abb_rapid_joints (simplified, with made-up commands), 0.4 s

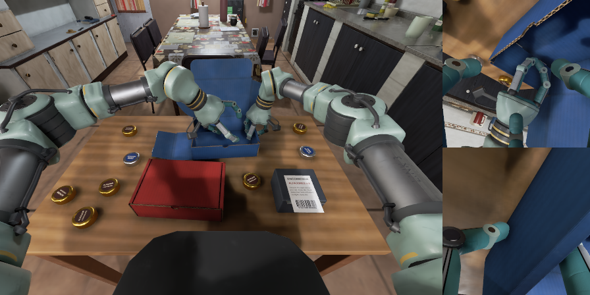R joints 90 13 -103 42 -97 90 86, 667 -120 21, 1 19 -98, -6 98 19, 3, tips 0 -17 143, 5 3 142, -5 3 142. L joints 90 26 -86 92 -102 63 122, 576 -30 137, 20 -61 -77, 32 78 -54, 83, tips 0 50 146, 43 -25 147, -43 -25 146. Torso joints 260. Base. Head 0 45. Camera 108 1 517, 70 0 -71, 0 -100 0
T_ROB_R: MoveAbsJ [89.7,12.7,-103.3,41.5,-97.1,89.8,86.4], v10, fine, tool0;
T_ROB_R: g_MoveTo 3.1;
T_ROB_R: Set_thumb [0.0,-16.6,142.9];
T_ROB_R: Set_index [5.5,3.2,142.2];
T_ROB_R: Set_middle [-4.6,3.4,142.1];
T_ROB_L: MoveAbsJ [89.7,26.4,-86.4,91.8,-102.4,63.2,121.9], v10, fine, tool0;
T_ROB_L: g_MoveTo 83.5;
T_ROB_L: Set_thumb [0.0,49.7,146.4];
T_ROB_L: Set_index [43.1,-24.9,146.7];
T_ROB_L: Set_middle [-43.0,-24.9,146.4];
Set_torso [259.7];
Set_base [0.0,0.0,0.0];
Set_head [0.0,45.0];

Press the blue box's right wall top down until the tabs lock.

T_ROB_R: MoveAbsJ [89.5,12.7,-103.2,41.5,-97.1,89.7,86.3], v10, fine, tool0;
T_ROB_R: g_MoveTo 13.1;
T_ROB_R: Set_thumb [0.0,1.4,133.5];
T_ROB_R: Set_index [-18.5,-10.9,122.0];
T_ROB_R: Set_middle [18.8,-10.4,122.3];
T_ROB_L: MoveAbsJ [99.8,14.4,-95.9,87.7,-105.1,73.2,101.1], v150, fine, tool0;
T_ROB_L: g_MoveTo 96.5;
T_ROB_L: Set_thumb [0.0,57.0,146.4];
T_ROB_L: Set_index [49.3,-28.1,146.7];
T_ROB_L: Set_middle [-49.2,-28.1,146.4];
